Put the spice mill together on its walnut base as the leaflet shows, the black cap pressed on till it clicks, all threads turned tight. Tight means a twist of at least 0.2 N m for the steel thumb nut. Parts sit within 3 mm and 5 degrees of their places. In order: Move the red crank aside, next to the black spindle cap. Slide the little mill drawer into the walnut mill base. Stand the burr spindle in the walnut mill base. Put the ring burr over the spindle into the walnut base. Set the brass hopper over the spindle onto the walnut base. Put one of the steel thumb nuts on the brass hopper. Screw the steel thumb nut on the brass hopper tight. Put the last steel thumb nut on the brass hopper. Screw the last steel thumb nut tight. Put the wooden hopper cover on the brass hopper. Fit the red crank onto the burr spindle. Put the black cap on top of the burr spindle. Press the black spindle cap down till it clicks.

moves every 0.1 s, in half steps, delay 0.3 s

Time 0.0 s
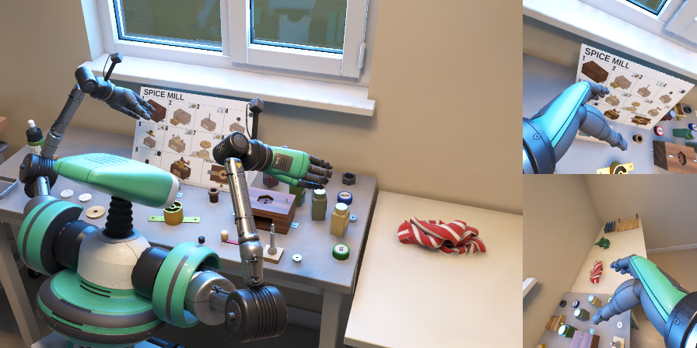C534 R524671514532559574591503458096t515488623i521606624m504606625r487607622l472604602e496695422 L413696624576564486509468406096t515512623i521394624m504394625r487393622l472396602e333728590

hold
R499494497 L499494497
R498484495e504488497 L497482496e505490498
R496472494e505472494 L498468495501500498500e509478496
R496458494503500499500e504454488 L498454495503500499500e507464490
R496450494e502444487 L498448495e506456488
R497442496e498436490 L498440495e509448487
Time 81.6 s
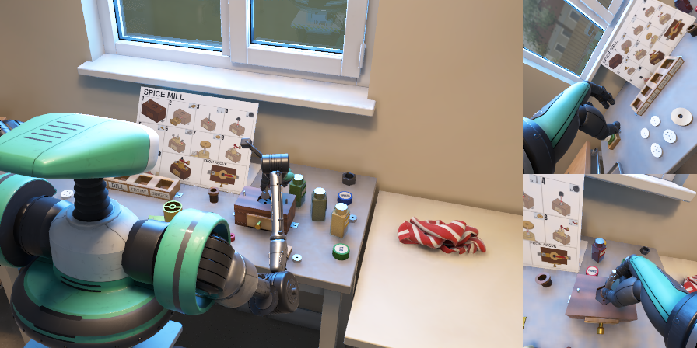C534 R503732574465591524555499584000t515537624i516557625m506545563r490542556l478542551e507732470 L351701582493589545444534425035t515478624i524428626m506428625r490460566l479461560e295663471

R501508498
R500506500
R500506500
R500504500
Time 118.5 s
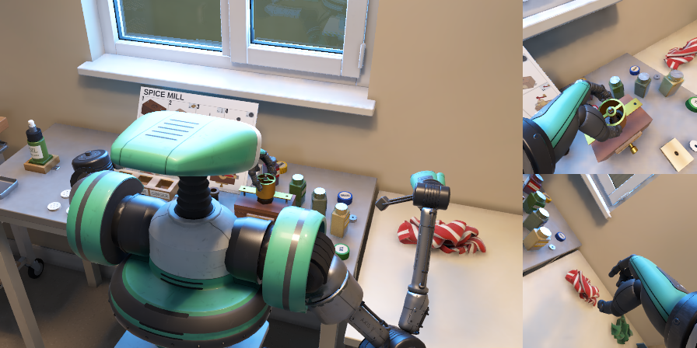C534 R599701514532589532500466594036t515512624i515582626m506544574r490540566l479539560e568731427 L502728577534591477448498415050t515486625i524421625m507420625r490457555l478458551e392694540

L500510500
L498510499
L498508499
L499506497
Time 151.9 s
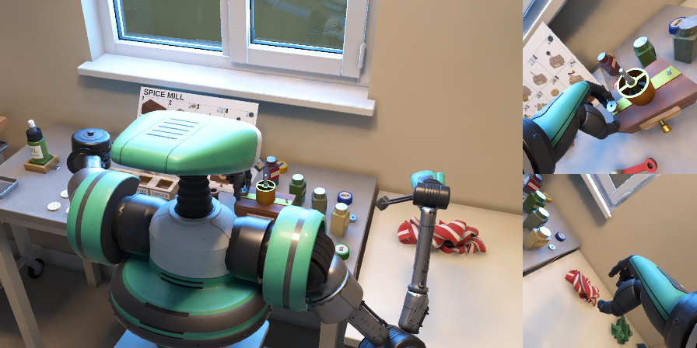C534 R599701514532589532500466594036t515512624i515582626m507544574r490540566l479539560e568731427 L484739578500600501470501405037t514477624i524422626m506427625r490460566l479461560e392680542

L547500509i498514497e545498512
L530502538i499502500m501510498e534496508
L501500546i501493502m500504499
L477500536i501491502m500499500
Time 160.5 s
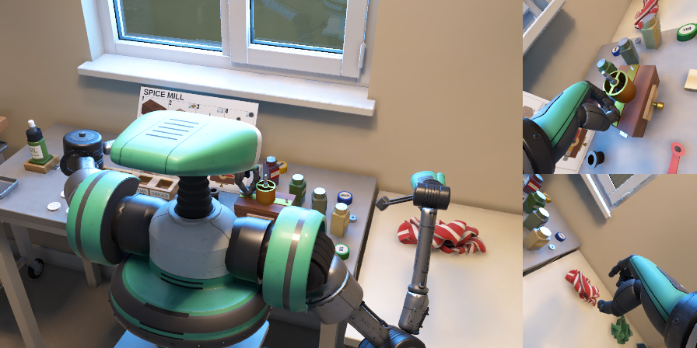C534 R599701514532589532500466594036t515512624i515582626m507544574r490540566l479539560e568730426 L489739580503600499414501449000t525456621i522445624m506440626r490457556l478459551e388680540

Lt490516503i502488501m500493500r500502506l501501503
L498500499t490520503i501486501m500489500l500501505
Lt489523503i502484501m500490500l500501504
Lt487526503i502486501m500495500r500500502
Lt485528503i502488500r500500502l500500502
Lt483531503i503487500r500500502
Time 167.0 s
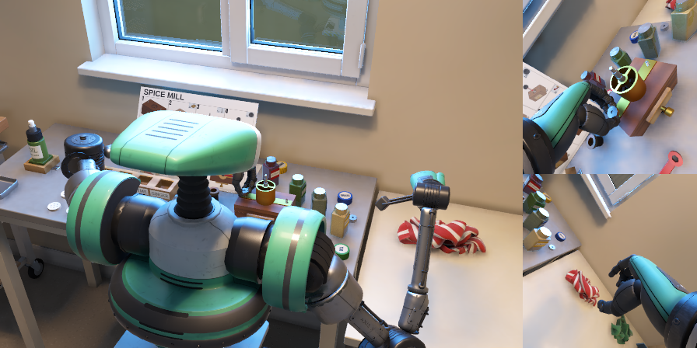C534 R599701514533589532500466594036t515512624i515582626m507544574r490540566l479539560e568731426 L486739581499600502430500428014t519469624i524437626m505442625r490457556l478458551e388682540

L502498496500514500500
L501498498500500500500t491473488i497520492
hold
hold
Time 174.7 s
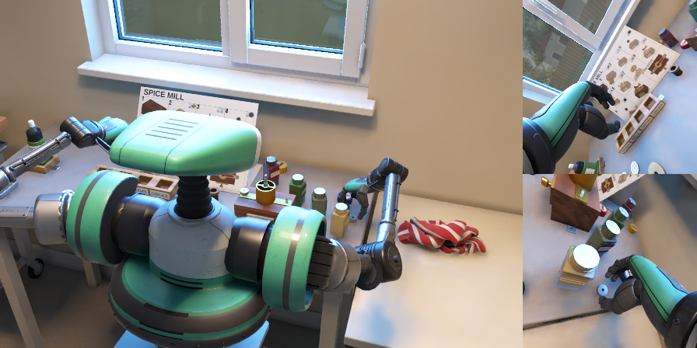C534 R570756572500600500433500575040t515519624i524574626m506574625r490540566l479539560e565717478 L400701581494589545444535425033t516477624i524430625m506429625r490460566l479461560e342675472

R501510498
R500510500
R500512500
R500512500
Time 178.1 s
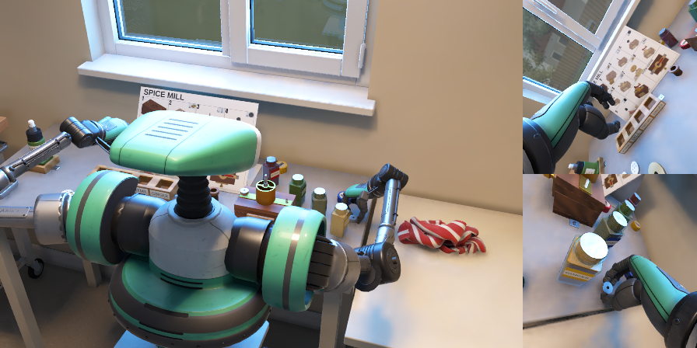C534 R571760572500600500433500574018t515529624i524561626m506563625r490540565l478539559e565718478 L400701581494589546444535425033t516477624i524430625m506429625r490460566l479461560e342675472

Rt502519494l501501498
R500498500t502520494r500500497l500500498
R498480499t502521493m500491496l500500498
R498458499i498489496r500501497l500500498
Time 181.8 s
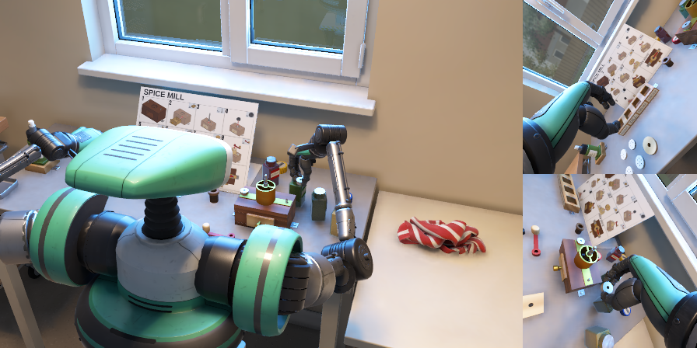C534 R528720566500600501451500587017t515530624i524560626m506563625r490543556l478542551e548712474 L386701566494589546444535425033t516477624i524430625m506429625r490460566l479461560e329675457

R486510502500508500500
R474524507500516500500t503518494
R463542510500522500500
R462550512500526500500
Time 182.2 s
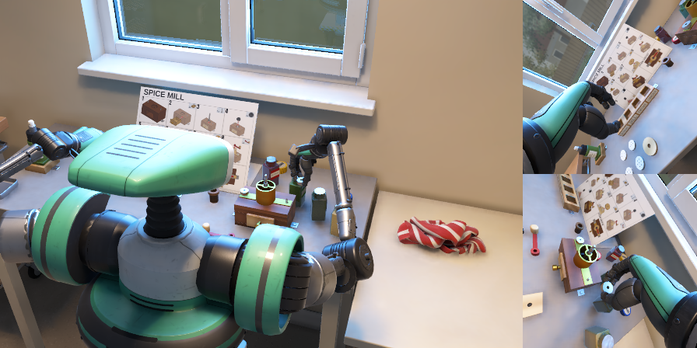C534 R529721566500600500451500587017t515530624i524560626m506563625r490543556l478542551e548712474 L387701567493589545444534424033t516477624i524430625m506429625r490460566l479461560e329675457

R466548509500524500500
R474538507500518500500
R485526503500510500500
R492514503t502520494i498489496m500491496
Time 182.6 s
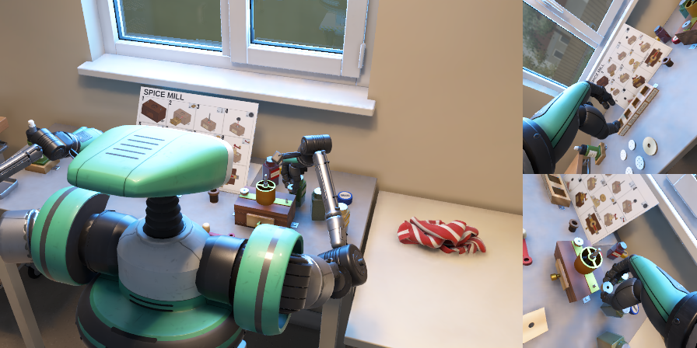C534 R521730568500600500466500594017t516530624i524561626m506562625r490543556l478542551e545716473 L387701567493589545444534424033t516477624i524430625m506429625r490460566l479461560e329675457

hold
Rt502520493
Rt502521493
Rt502522493i498489496m499490496
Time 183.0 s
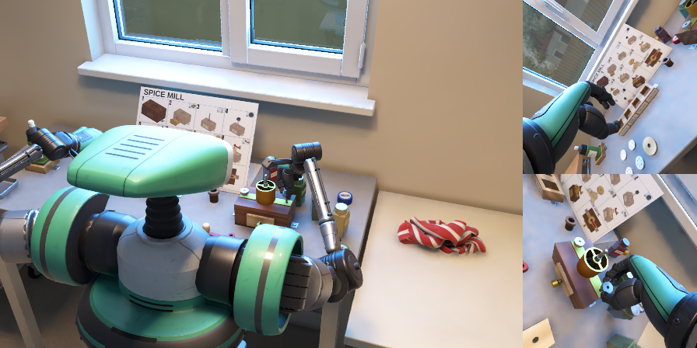C534 R519734569500600500472500596017t516530624i524560626m506562625r490543556l478542551e542719472 L387701567493589545444535425033t516477624i524430625m506429625r490460566l479461560e329675457

hold
Ri497488496
hold
hold
R500500500
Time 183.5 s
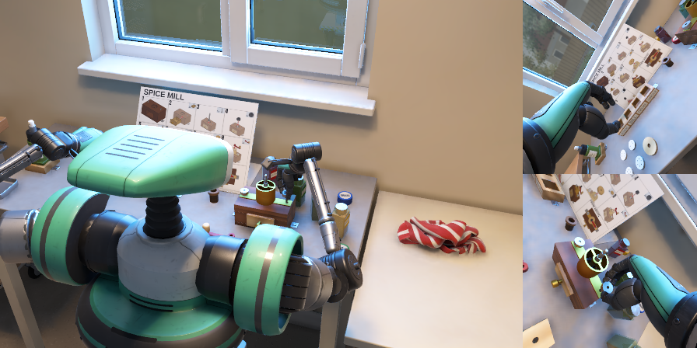C534 R519734569500600500472500596016t516530624i524560626m506562625r490543556l478542551e542719472 L387701567493589545444535425033t516477624i524430625m506429625r490460566l479461560e329675457

R502502501501500503500
R502506501
R504506502500500504500
R504506502
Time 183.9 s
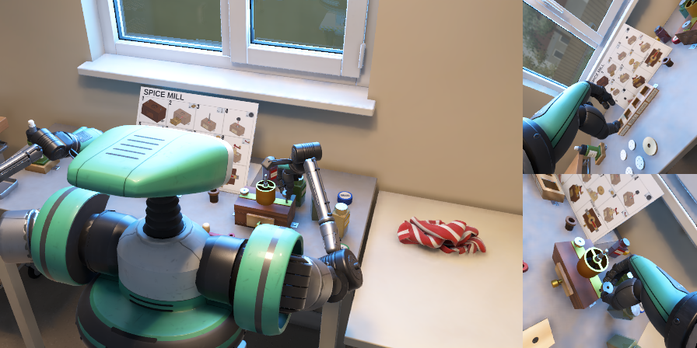C534 R519734569500600500472500596017t516530624i523561626m505562625r490543556l478542551e542719472 L387701567493589545444535424033t516477624i524430625m506429625r490460566l479461560e329675457

R502504501
R500506500
R500504500
R500506500
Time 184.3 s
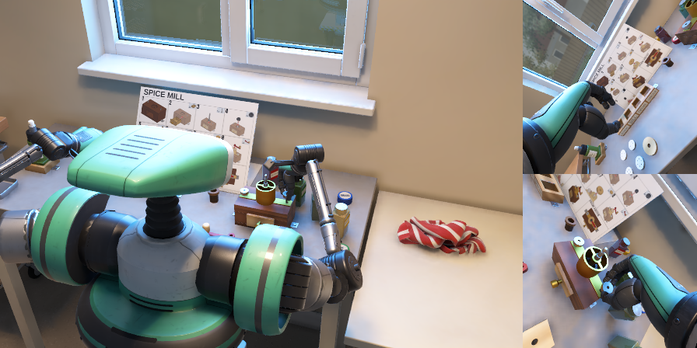C534 R519736570498600500472500596017t516530624i523561626m505562625r490543556l478542551e542720472 L387701567493589545444535424033t516477624i524430625m506429625r490460566l479461560e329675457

R500504500
R500506500
R500500500t502525491i498486495m500489495
hold
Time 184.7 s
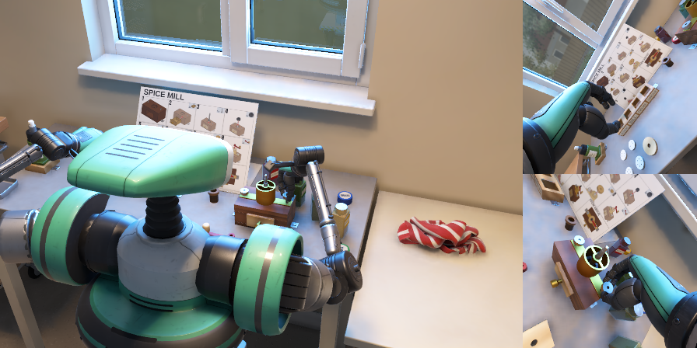C534 R519737570498600500472499596017t516530624i523561626m505562625r490543556l478542551e542720472 L387701567493589545444535424033t516477624i524430625m506429625r490460566l479461560e329675457

hold
hold
hold
hold
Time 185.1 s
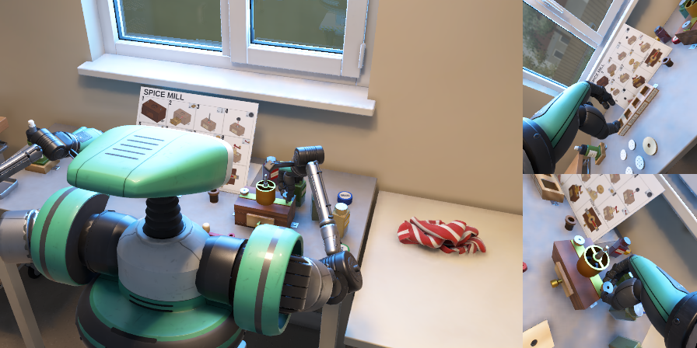C534 R519737570498600500472499596016t515530624i524560626m505562625r490543556l478542551e542720472 L387701567493589545444535425033t516477624i524430625m506429625r490460566l479461560e329675457

R500498500
R500496500
R498494499
R498494499501500503500t502520493i498489496m500491496
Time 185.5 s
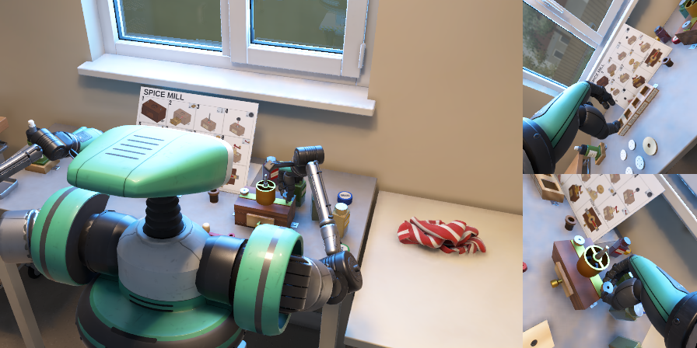C534 R519737570498600500472499596016t515530624i524560626m505562625r490543556l478542551e542720472 L387701567493589545444535425033t516477624i524430625m506429625r490460566l479461560e329675457

Rt501518495i498490497m500492497
R500502500
R500506500
R500506500
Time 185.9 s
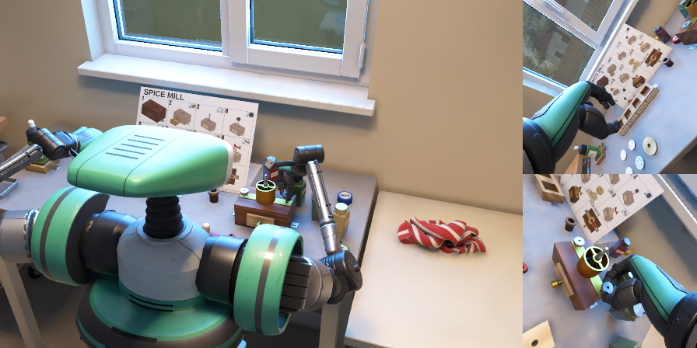C534 R519736570497600500472499596016t515530624i524560626m505562625r490543556l478542551e542720472 L387701567493589545444535424033t516477624i524430625m506429625r490460566l479461560e329675457

R500506500
R501506498
R501506498
R500504500
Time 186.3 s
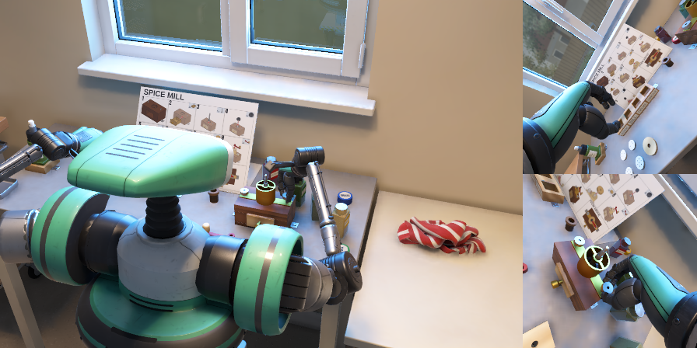C534 R519737570496600500472499596017t514530625i524560626m505562625r490543556l478542551e542720472 L387701567493589545444535424033t516477624i524430625m506429625r490460566l479461560e329675457

R500506500
R500506500
R500506500
R500504500
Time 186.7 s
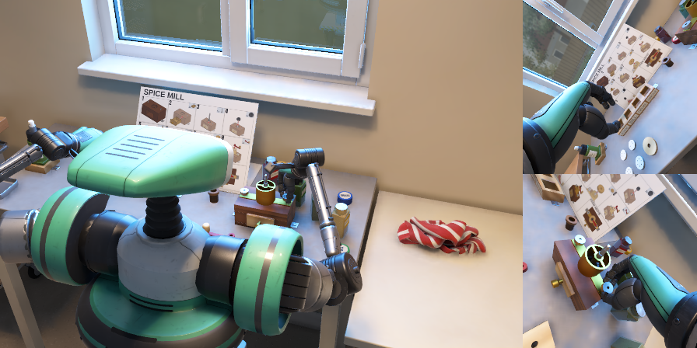C534 R519738570497600500472499596017t514530625i524560626m505562625r490543556l478542551e542721471 L387701567493589545444535424033t516477624i524430625m506429625r490460566l479461560e329675457

R500506500
R500508500t503521493i498489496m500491496
R500500500t503523491i498488495m500490495
Rt504526490i498487495m500489495
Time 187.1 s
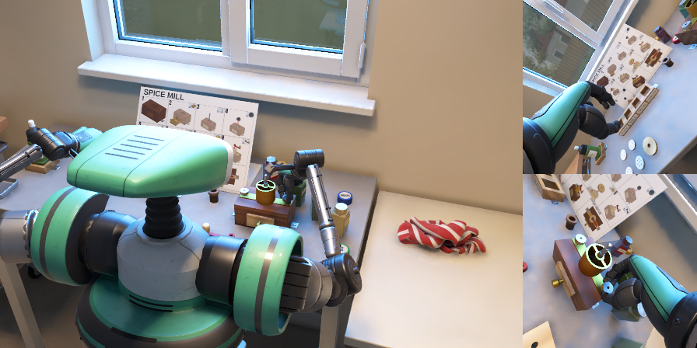C534 R519739570497600500472499596017t514530625i524560626m505562625r490543556l478542551e542721471 L387701566493589546444535425033t516477624i524430625m506429625r490460566l479461560e329675457

hold
hold
hold
hold
R500500500500502500500t503524491
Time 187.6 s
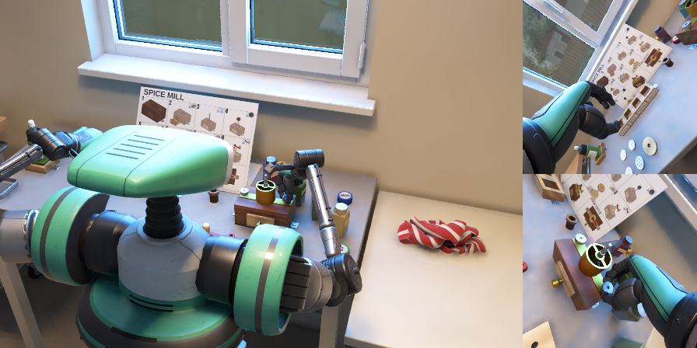C534 R519739570497600500472499596016t515530624i524560626m505562625r490543556l478542551e542721471 L387701567493589545444535424033t516477624i524430625m506429625r490460566l479461560e329675457

R500500500500518500500t502518494i498491496m501493497
R501502498500532500500
R501502498500542500500i498490497
R501500498500544500500t504519494m499491497
R500500500500544500500t504517495
R500502500500542500500
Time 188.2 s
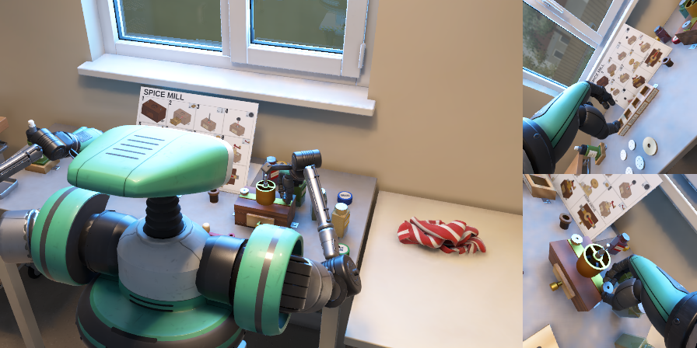C534 R519739570496600501482499598017t514530624i524560625m506563625r490543556l478542551e541722470 L387701567493589545444535424033t516477624i524430625m506429625r490460566l479461560e329675457

R500500500500542500500
R501500498500540500500t504520494i497489496m500491496
R500500500500526500500t504523492i497487495m500490495
Rt504521493i497488495m500491496
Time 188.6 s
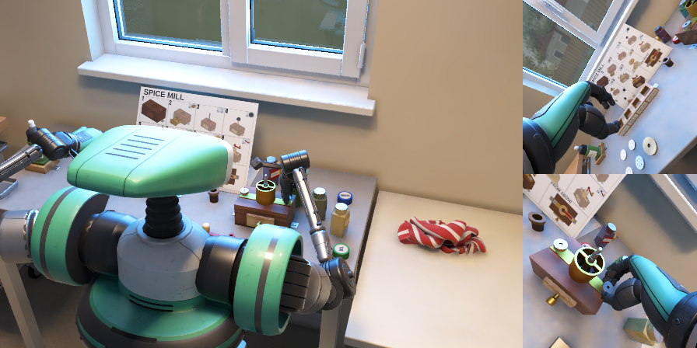C534 R519739570497600502509499600016t515530624i525560626m506563625r490543556l478542551e538724470 L387701567493589545444535424033t516477624i524430625m506429625r490460566l479461560e329675457

R501500498500502500500t503517495i497490496m500492497
hold
hold
Rt501509498i499494499m500496499
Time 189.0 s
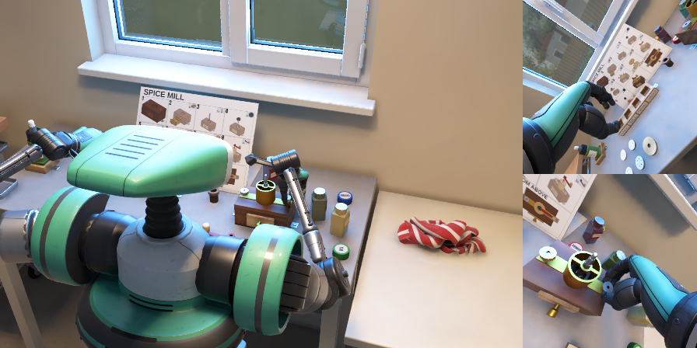C534 R519739570497600502531499595016t515530624i524560626m506562625r490543556l478542551e536725471 L387701567493589545444535424033t516477624i524430625m506429625r490460566l479461560e329675457

Rt499500500i501500500m500499500
Rt500499500i501501500m500501500
Rt500499500m500501500
Rt500498500i499502500m500502500
Rt500497500i499502500m500503500
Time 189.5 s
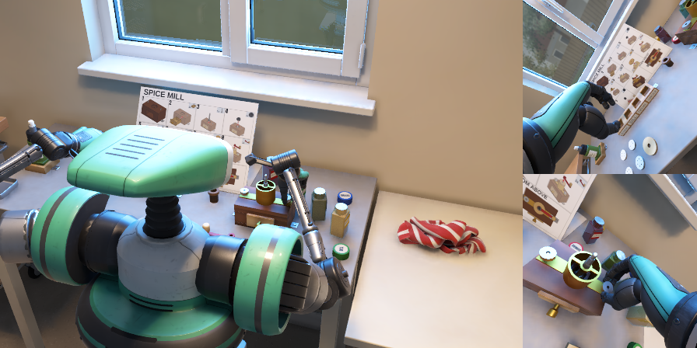C534 R519739570497600503531498595019t515529625i524562626m505563625r490543556l478542551e536725471 L387701567493589545444535424033t516477624i524430625m506429625r490460566l479461560e329675457

R500500500t500494499i500509499m500507499r500499504l500499503
Rt500496500i499509499m500505500
Ri500505499m501503500r500498507l501498506
hold
R511498501499500497500i500498500r500501503l500500503
